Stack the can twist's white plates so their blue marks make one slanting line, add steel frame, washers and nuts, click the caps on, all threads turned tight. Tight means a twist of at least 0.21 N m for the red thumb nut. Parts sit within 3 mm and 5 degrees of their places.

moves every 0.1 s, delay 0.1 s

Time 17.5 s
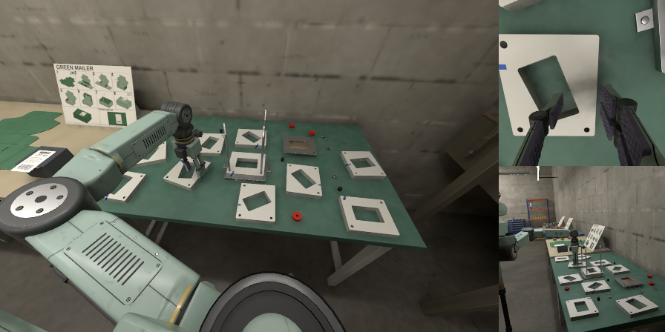C545 R447628377500600500592500462049e426561289

R501512500
R501513500
R501512500
R501509499
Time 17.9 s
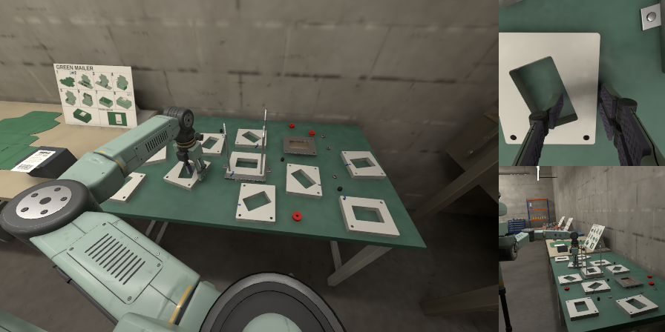C545 R447632377500600500592500462049e426563290

R500506499
R500503500
hold
hold
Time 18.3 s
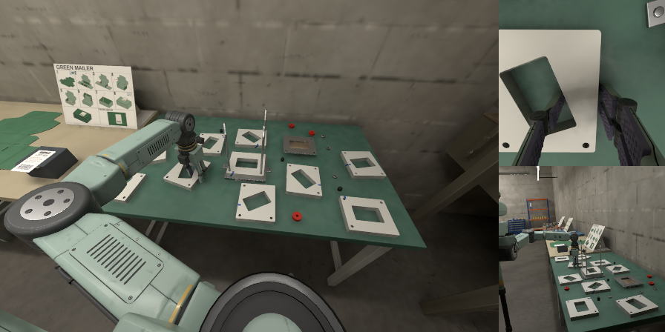C545 R447635377500600500592500462049e426565290

R500500500501500500460
R500500500501500500460
R499501500500500500460
R499501500500500500460
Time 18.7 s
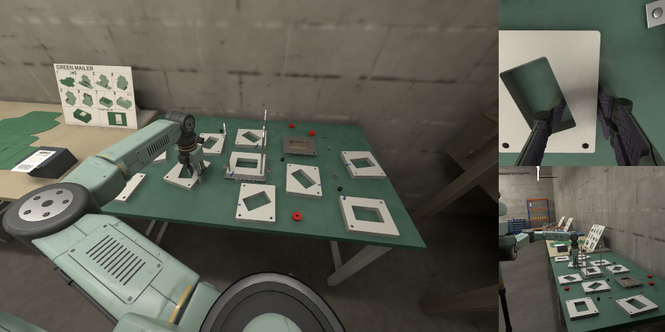C545 R448635377500600501592500462038e425565289

R500501500500500500490
R500501500500500501490
R500501500500500501490
hold
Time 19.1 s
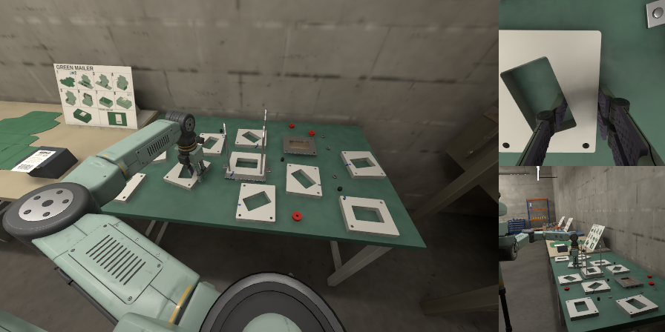C545 R448635377500600501592500462037e425565289

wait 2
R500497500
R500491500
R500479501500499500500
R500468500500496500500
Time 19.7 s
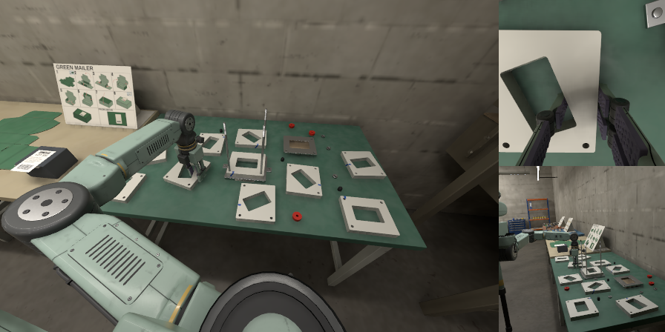C545 R448634377500600500592500462037e426564289

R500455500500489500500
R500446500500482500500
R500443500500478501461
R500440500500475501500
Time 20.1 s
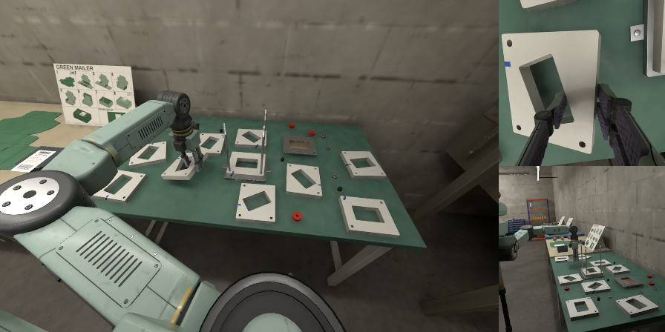C545 R448617377501600500597499476040e427555288

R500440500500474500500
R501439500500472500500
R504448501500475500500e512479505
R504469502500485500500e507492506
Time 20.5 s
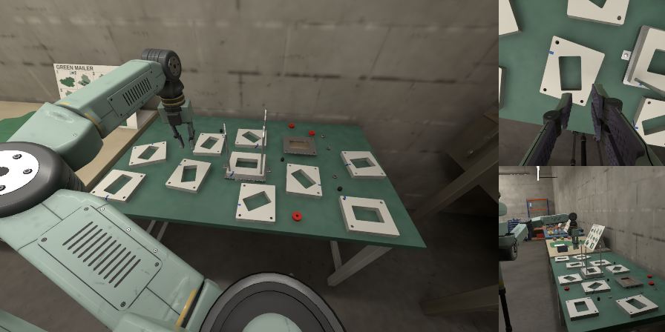C545 R447591377500600501599500514021e432541288

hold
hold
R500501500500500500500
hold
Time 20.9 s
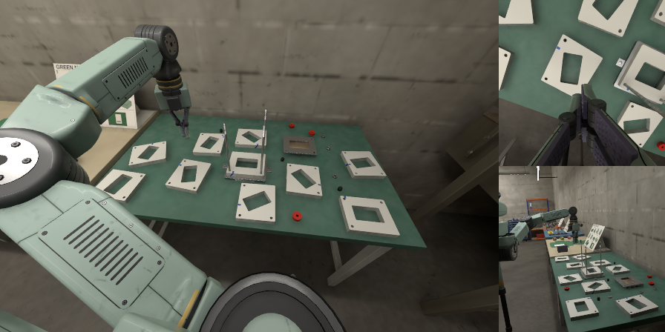C545 R448583377500600501596500527000e433539289

hold
R500509499500503500540
R501520498500507500540
R502536497500513500540
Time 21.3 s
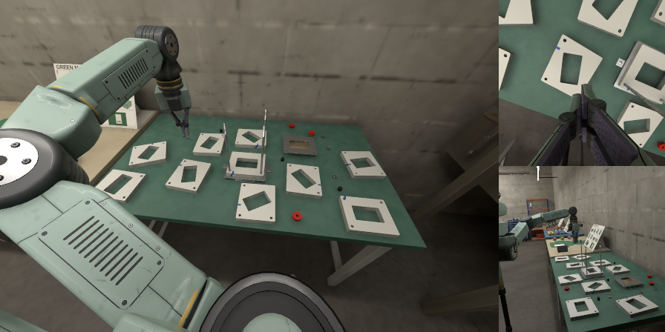C545 R449584377500600501597500526000e433540289

R503550496500518500540
R503561494499522500539
R503562494499523500500
R503558495500520500500
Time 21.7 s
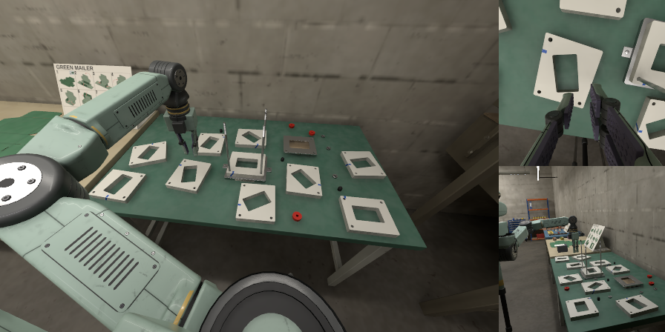C545 R450604376500600500600500502026e428549288

R503552496500517500500
R502538497500511500500
R500522499
R500509500
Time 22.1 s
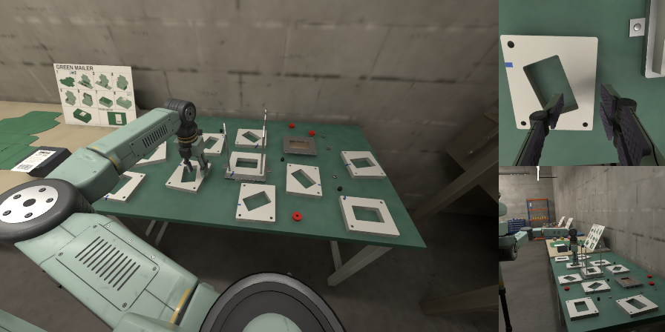C545 R451626374500600500597500477048e425560287

R500503500
hold
hold
R500503500
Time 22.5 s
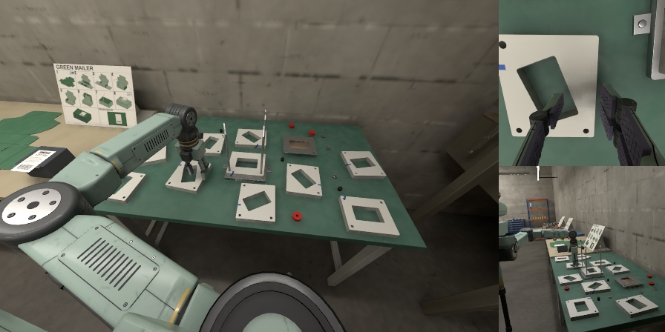C545 R451628374500600500597500477048e425562287

R500507499500501500500
R501512499
R500516499
R500514500
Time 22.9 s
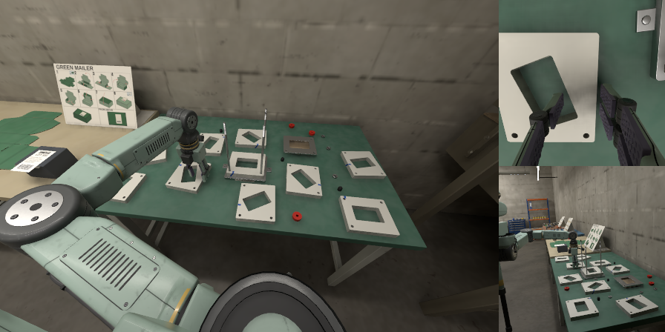C545 R451632373500600500597500476048e425563287

R500509500
R500504500
hold
hold
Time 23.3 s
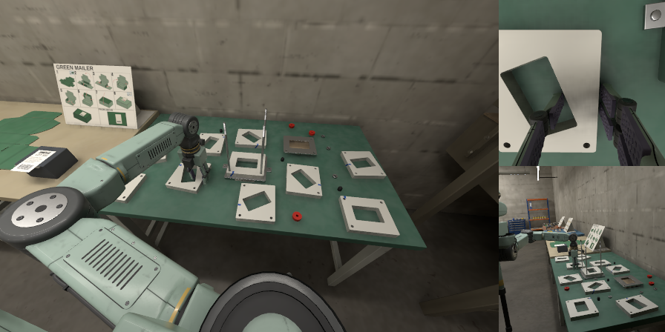C545 R451635373500600500597500476048e425565287

R500500500500500499460
R500500500500500499460
R500500500500500500460
R501501500500500500460
R500501500500500500462
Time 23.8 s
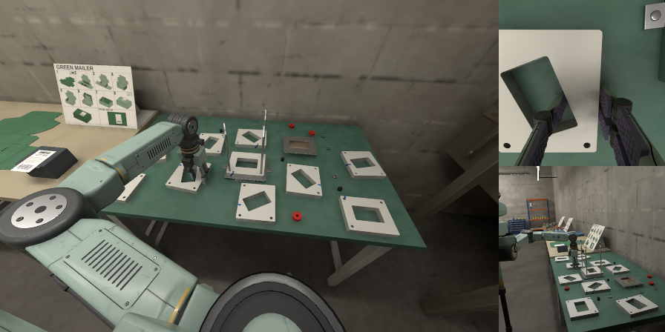C545 R451635373501600500597499476038e424565287

hold
hold
hold
hold
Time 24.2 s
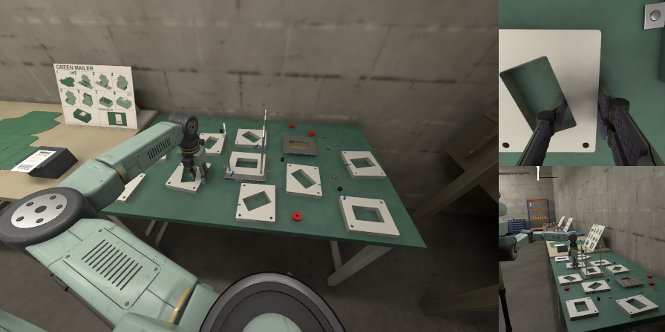C545 R451635373501600500597499476037e424565287

hold
R500496500
R500489500
R500476500501498501500
R500463500501495501500
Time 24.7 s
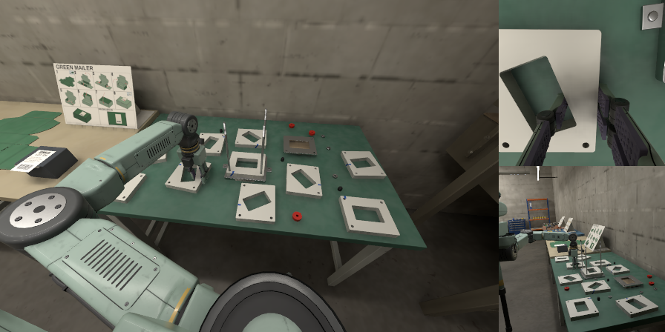C545 R451633373501600500597499476037e424564287

R500450500500488500500
R500441500500481500500
R500436500500476500500
R500435500500474501500
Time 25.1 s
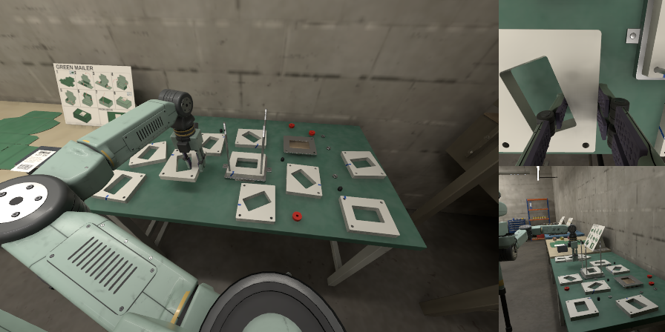C545 R451614373501600501600499493037e426554286

R501434501500473500500
R503435502500473500500e513475505
R508442504500474500500e513484511
R514451508500474501500e514489517
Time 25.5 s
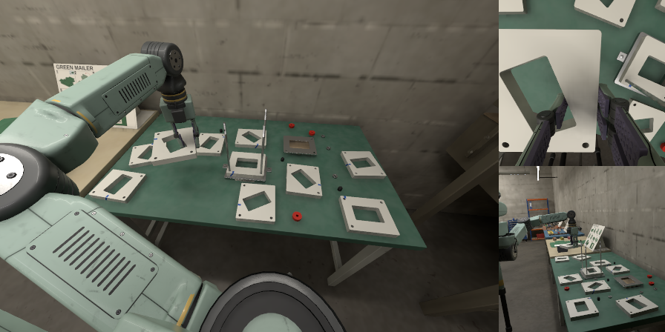C545 R451586374501600501595499532036e431541286

R522459513500473501500e518490523
R529469516500474501500
R538478521500474501500
R545486524500474501500
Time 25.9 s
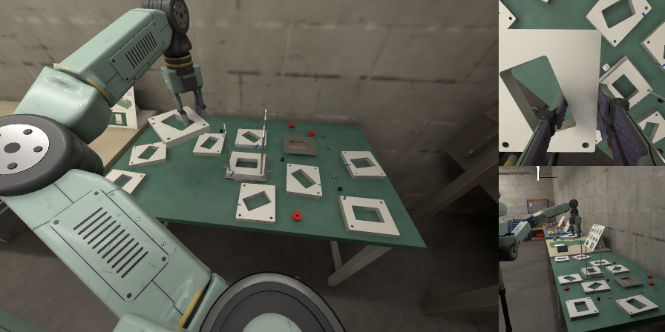C545 R460569378500600501575499566036e439536295

R552493528500474500500
R556497531501473500500
R556500532501474500500
R554500530501475500500
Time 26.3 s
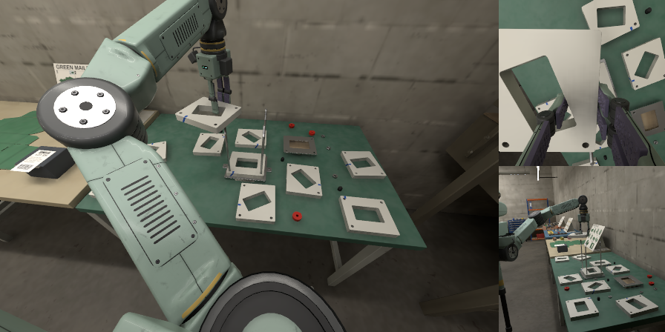C545 R481565390500600500544500590036e453531308

R545503524500479500500
R533506517500485501500
R517507510501492500500
R505505504501497500500
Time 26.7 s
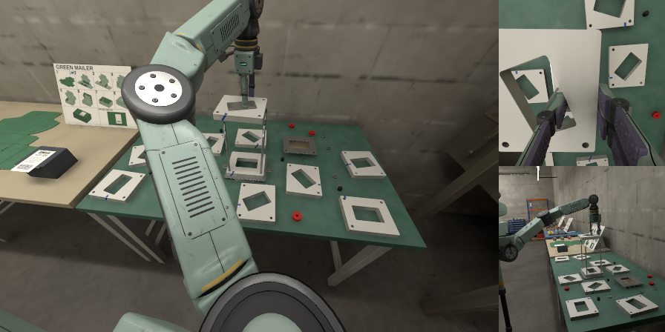C545 R500566400499600500515500599036e469532320

hold
hold
R500500499
hold
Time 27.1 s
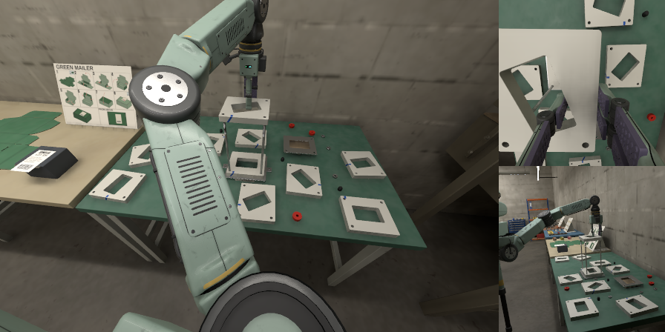C545 R502568401499600501512499599036e470532320

R500499500499500500500
R500499500
hold
hold
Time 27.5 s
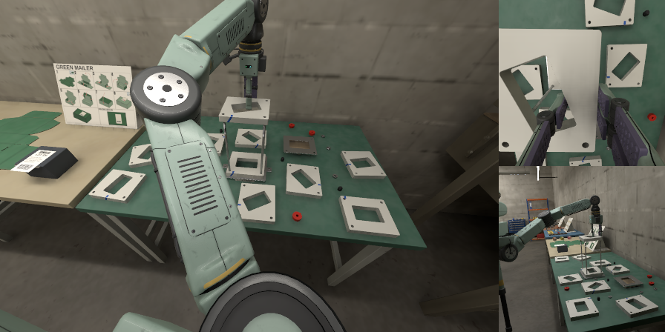C545 R502568401499600501512499599036e470532321

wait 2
R500500500499500500500
R500502499
R500505499
R500506499499500500500
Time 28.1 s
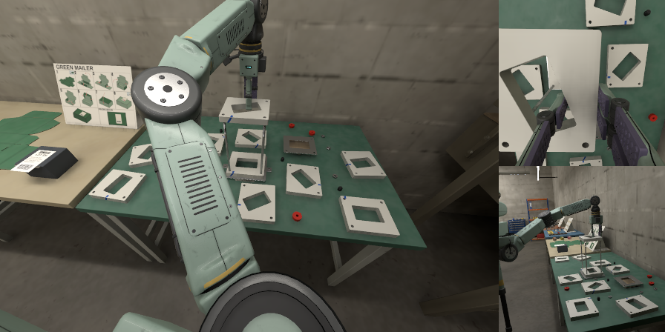C545 R502569401499600500512500599036e470533321

R500506500
R500504500
R500503500
hold
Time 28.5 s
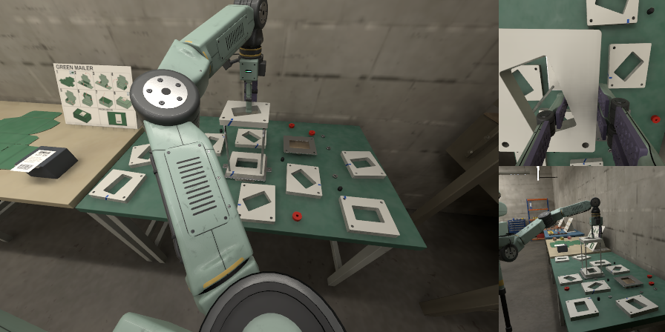C545 R502571401499600500512501599036e469534321

hold
hold
R500503500
R500509500
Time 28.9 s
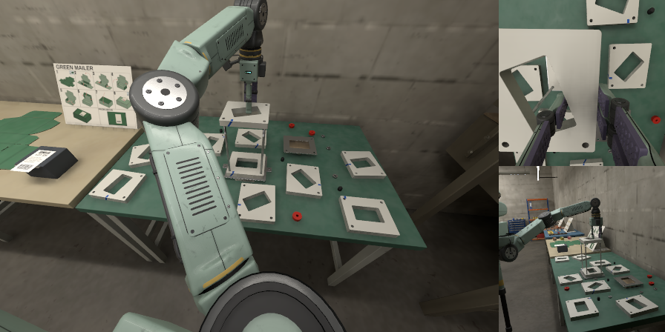C545 R502572401499600500512500599036e469534321

R500520500
R500529499
R500538500
R499544500
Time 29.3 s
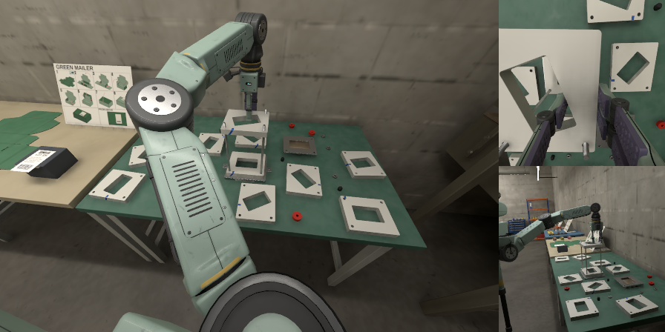C545 R502582401499600500512500599036e466537321

R500547500
R500547500
R500545500
R500546499
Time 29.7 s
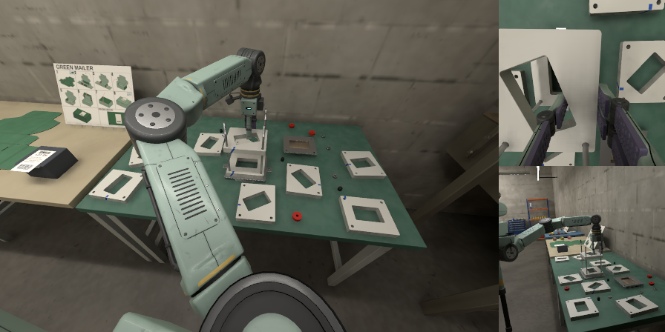C545 R502602401499600500512500599036e461545322

R500544500
R500542500
R500533500
R500523500
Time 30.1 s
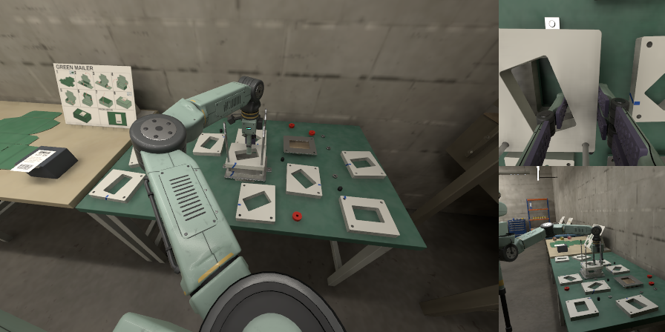C545 R502621401499600499512501599036e458553323

R500514500
R500506500
R500501500
R500500500500500500510
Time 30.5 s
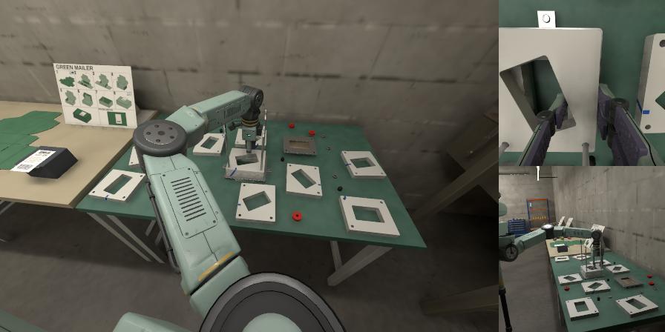C545 R502627401499600500512501599036e457557324

R500500500500500500509
hold
hold
hold
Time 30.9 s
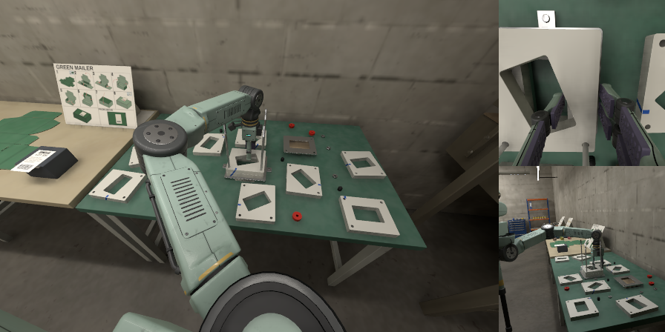C545 R502627401499600500512500599046e457557324

hold
R500492500
R500481500
R500463499
R499449499
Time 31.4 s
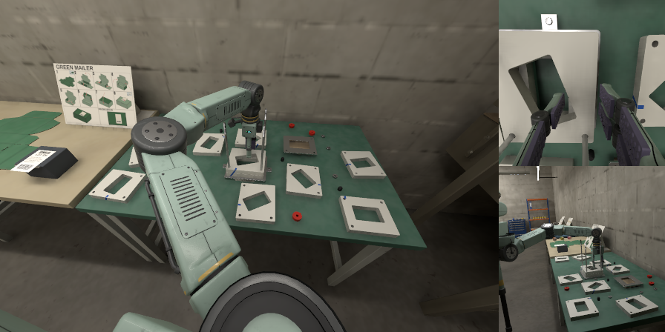C545 R502621401499600500512500599046e458555323

R500439500e507476496
R500437500
R501438500
R501436500
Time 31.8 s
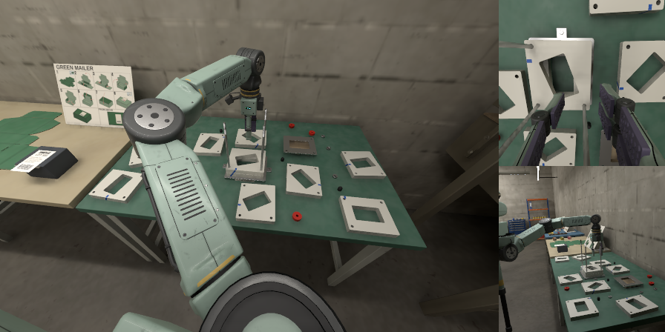C545 R502596401499600500512500599046e460545321

R502442499500503500500
R502450498500508500496
R505463497500516500500
R508476496500524500500
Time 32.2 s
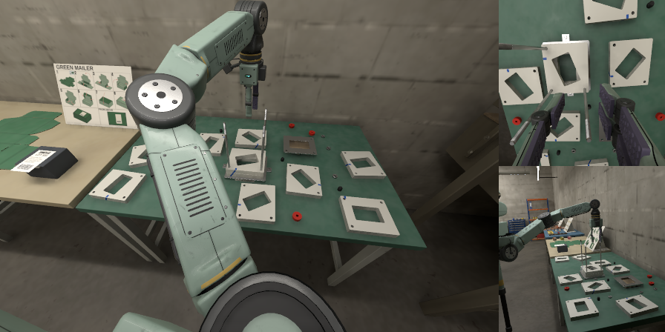C545 R503572401500600500520500598044e467535321

R510489494500532500500
R511496493500537501500
R511500493500539501500
R513500493499540500500
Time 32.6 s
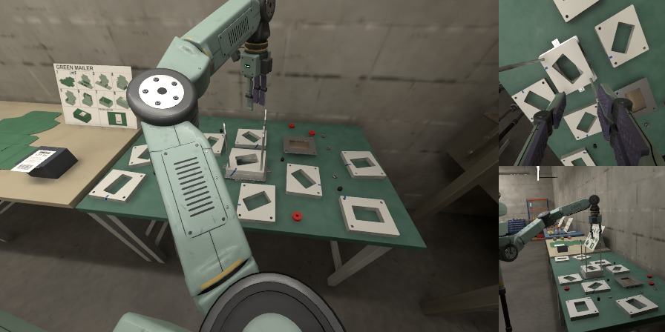C545 R507567398499600501562500578042e469533321

R512500492499540500500
R512500492500539500500
R512500493500539500500
R512500493500539500500
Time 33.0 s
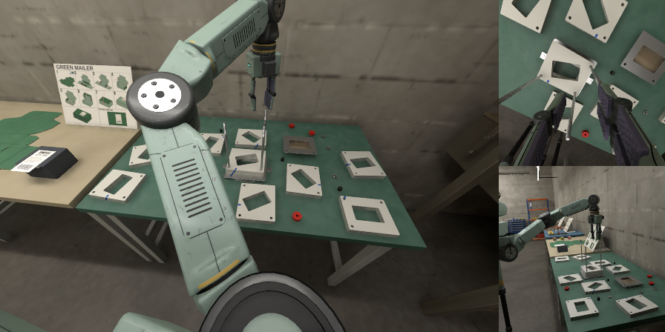C545 R512567395500600500595500530042e468535321

R512500493500539500500
R511499492500539500500
R512499492499539500500
R512500492499539500500
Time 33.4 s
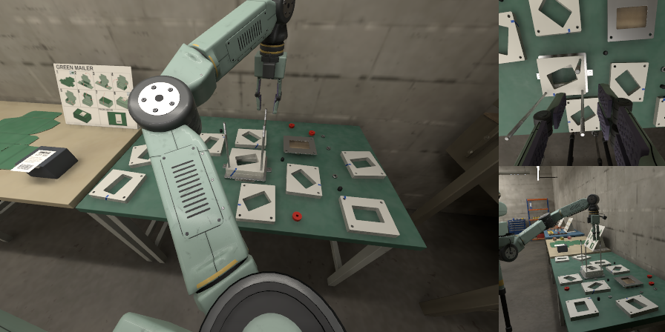C545 R517567392500600501596500474042e468536322

R512500493500539500500
R512500493500539500500
R512499492500539500500
R512500493500539500500
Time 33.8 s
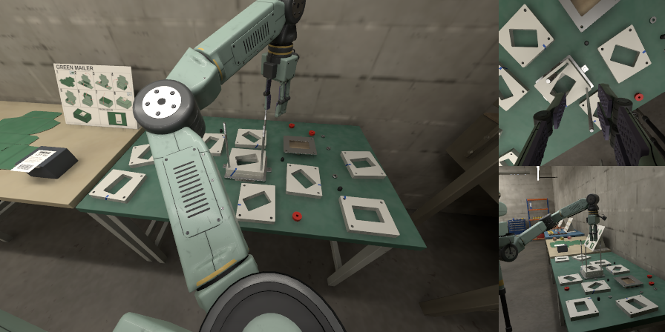C545 R522567388500600500566500425042e468538323

R512499493500539500500
R512500493499540500500
R512500492499540500500
R511500492500538500500e502500501
